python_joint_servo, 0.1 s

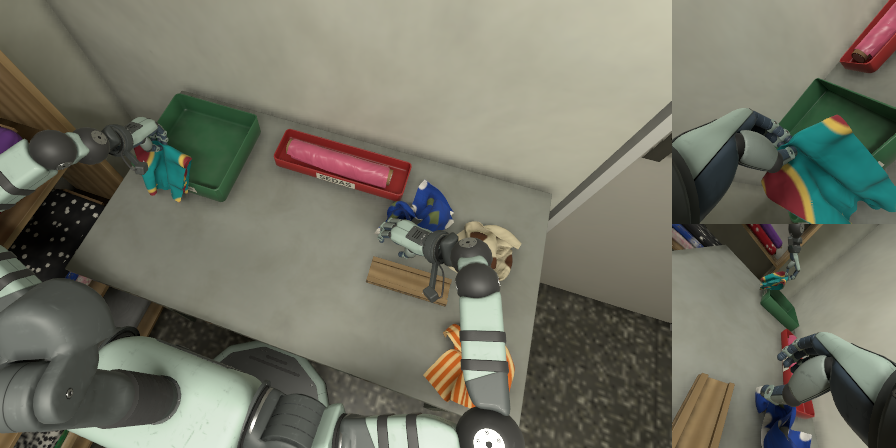R joints 146 67 40 99 36 -48 -103, 474 -267 149, 8 24 -97, 33 91 26, 39, tips 12 14 105, 18 66 105, 3 66 106, -11 65 102. L joints 150 62 48 110 60 4 -45, 526 329 171, 16 1 -99, -99 0 -16, 0, tips 12 -35 102, 17 -48 104, 3 -48 105, -11 -45 103. Torso joints 591. Base. Camera 141 -262 957, 39 15 -91, 34 -94 -1
right.servo_j([2.550, 1.161, 0.701, 1.731, 0.636, -0.845, -1.806])
right.gripper.move(0.039)
right.move_thumb(0.012, 0.014, 0.105)
right.move_index(0.018, 0.066, 0.105)
right.move_middle(0.003, 0.066, 0.106)
right.move_ring(-0.011, 0.065, 0.102)
left.servo_j([2.624, 1.082, 0.841, 1.927, 1.054, 0.069, -0.793])
left.gripper.move(0.000)
left.move_thumb(0.012, -0.035, 0.102)
left.move_index(0.017, -0.048, 0.104)
left.move_middle(0.003, -0.048, 0.105)
left.move_ring(-0.011, -0.045, 0.103)
torso.move(0.591)
base.move(0.000, 0.000, 0.000)

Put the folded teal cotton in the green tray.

right.gripper.move(0.040)
right.move_ring(-0.011, 0.066, 0.102)
left.servo_j([2.527, 1.008, 0.825, 1.818, 0.962, 0.064, -0.821])
left.move_thumb(0.015, -0.045, 0.098)
left.move_index(0.017, -0.040, 0.101)
left.move_middle(0.003, -0.045, 0.103)
